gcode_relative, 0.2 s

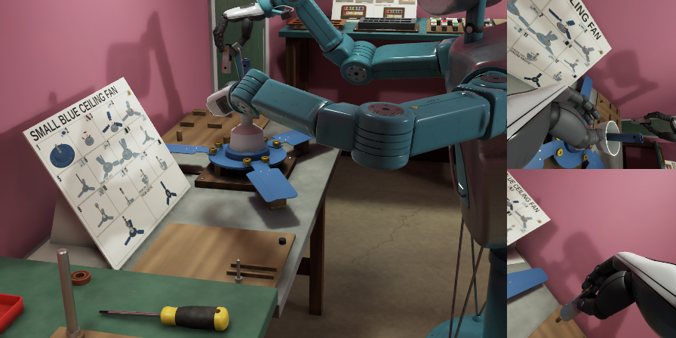R 772 -166 283, 36 9 -93, 89 25 38, 15, tips 16 29 124, 24 59 125, 6 59 126. L 670 147 255, 0 -100 0, -82 0 57, 17, tips 15 -31 124, 24 -63 125, 6 -63 126. Base. Camera 288 1520 616, 22 -91 -36, -97 -23 -2

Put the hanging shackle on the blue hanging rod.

T1 G91 G1 X-4.8 Y8.7 Z47.1 A0.0 B0.0 C0.0 S0.1
T2 G91 G1 X0.0 Y0.0 Z0.0 A0.0 B0.0 C0.0 S16.3
